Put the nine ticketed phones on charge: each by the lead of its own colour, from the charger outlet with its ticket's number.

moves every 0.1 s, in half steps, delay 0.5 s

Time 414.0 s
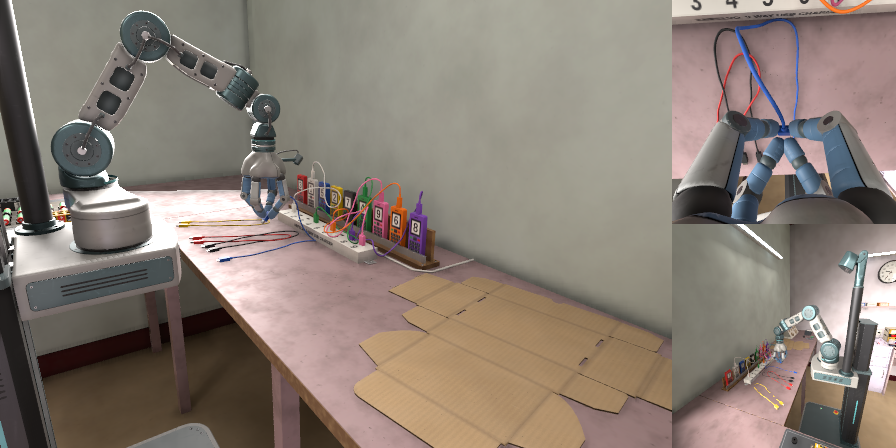C517 R451574527500600500475500403011t500480656i520500656m500510652r491500652e395472502

R542516534522496467500
R543516532520498468500
R537514530517498470500t500527483e518514510
R529510523515498477500e519510508
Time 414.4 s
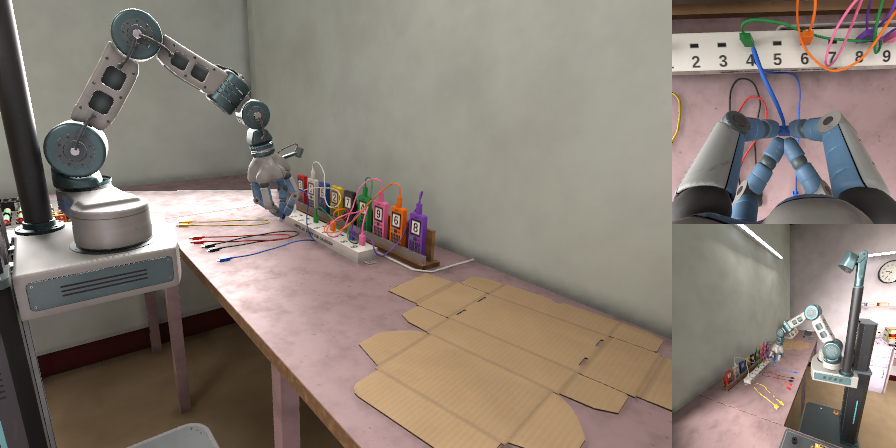C517 R460575535523596514480519404009t500480655i520500655m500509651r491500652e391472500

R519506514511500484500
R509504505t500525484i461500470m500472476r529500476
Rt500520489i468500478m500478484r522500483
Rt500515493i475500485m500485490r516500490
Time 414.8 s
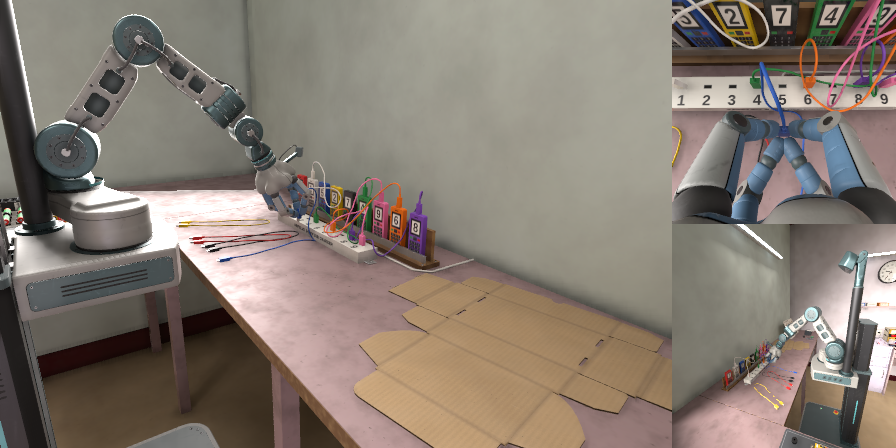C517 R470578542544585529488538408008t500481655i519500655m500508651r492500651e393475499

Rt500510495i481500489m500491494r510500494
R500500500t500512494i479500488m500489493r512500493
R507504504t500514493i477500487m500487492r513500491
R517508507m500486491r514500491
